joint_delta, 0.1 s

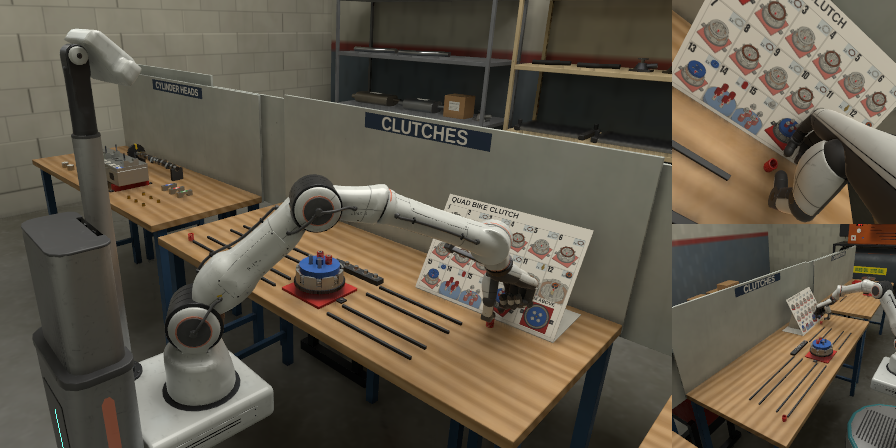R joints 32 40 71 18 50 -67, 746 -316 36, -1 0 -100, 100 6 -1, 15, tips 25 41 154, 24 93 157, 9 62 105, -14 57 93, -31 56 85. Torso joints 389. Base. Camera -380 -932 755, 62 69 -36, 75 -66 2

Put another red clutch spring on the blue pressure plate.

R498499506504494500499t499500500i500500500m500500500r500500500l500500500 B500500500
